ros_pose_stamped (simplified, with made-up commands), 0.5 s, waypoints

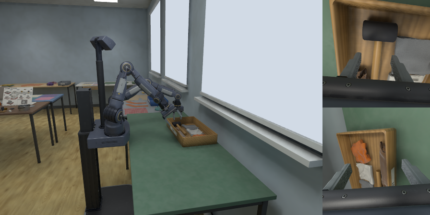R 526 -184 214, 58 0 -81, -81 -1 -58, 100. L 651 181 108, 1 0 -100, 100 5 1, 59. Base. Camera 140 -1586 688, 19 95 -25, 98 -19 0
right_pose: {position: {x: 0.5262, y: -0.1835, z: 0.2142}, orientation: {x: -0.675, y: 0.672, z: -0.217, w: 0.215}}
right_gripper: {position: 0.1001}
left_pose: {position: {x: 0.6511, y: 0.1813, z: 0.1076}, orientation: {x: 0.689, y: 0.725, z: 0.004, w: 0.006}}
left_gripper: {position: 0.0585}
base: {forward: 0.0000, left: 0.0000, turn_left: 0.000}

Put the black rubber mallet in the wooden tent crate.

right_pose: {position: {x: 0.5263, y: -0.1836, z: 0.2142}, orientation: {x: -0.675, y: 0.671, z: -0.218, w: 0.215}}
left_pose: {position: {x: 0.6280, y: 0.1863, z: 0.1560}, orientation: {x: 0.693, y: 0.718, z: 0.041, w: 0.042}}
left_gripper: {position: 0.0780}
base: {forward: -0.0002, left: 0.0001, turn_left: 0.000}
